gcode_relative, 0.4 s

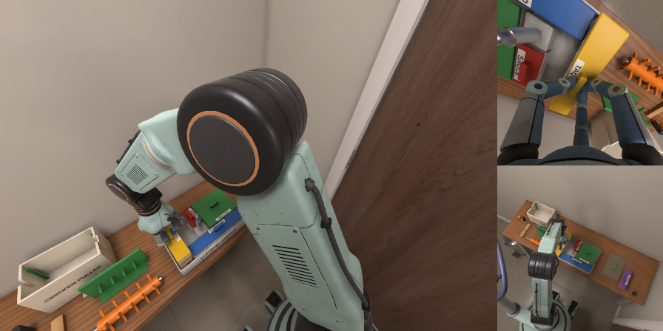R 416 134 103, 0 -1 -100, 2 100 -1, 6, tips 0 -15 144, 5 7 142, -5 7 141. Base. Head -45 40. Camera 34 150 635, 54 -54 -65, -71 -70 0

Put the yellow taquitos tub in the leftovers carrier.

G91 G1 X0.8 Y0.8 Z-16.4 A0.0 B0.0 C-0.5 S7.7
